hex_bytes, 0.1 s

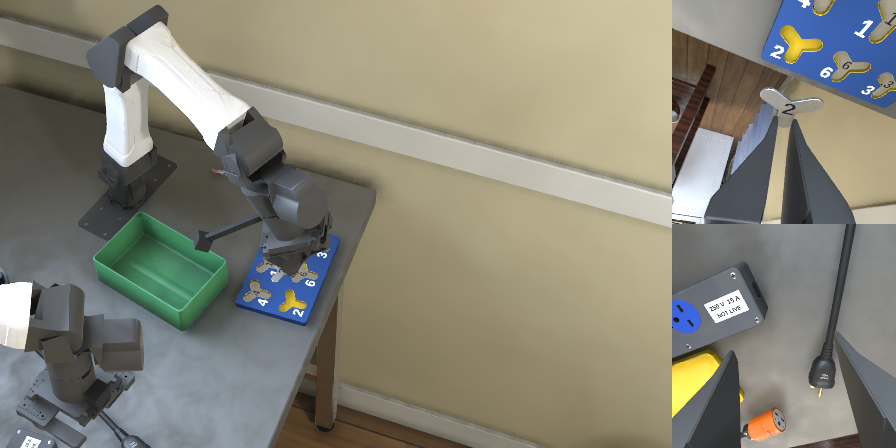R -347 1332 721, -4 100 -1, 50 3 86, 75. L -32 1328 954, 42 91 -5, 9 2 100, 11. Camera 2262, 2 79 62, 100 -3 0

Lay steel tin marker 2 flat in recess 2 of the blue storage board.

8008008008008008000008378088F48477FB8A1FD0
